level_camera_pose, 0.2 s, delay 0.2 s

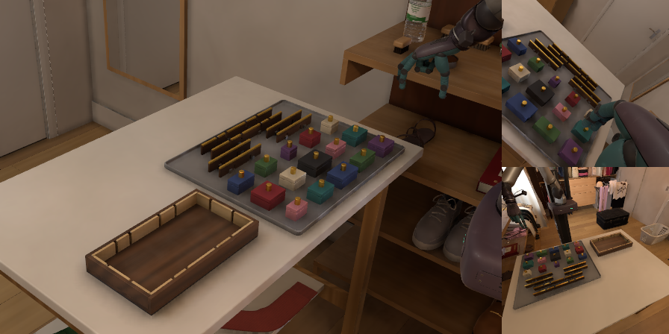R 448 631 1408, 0 100 0, -87 0 50, 82, tips 15 -3 124, 23 93 125, 6 97 125, -10 40 66, -21 39 60. Base. Camera 880, 3 53 85, 100 -6 0
R612658602500600500413500550082t500500500i500500500m500500500r500500500l500500500 B500500500

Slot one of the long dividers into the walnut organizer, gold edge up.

R586659618500600500416500554047t500519500i501482500m500482500
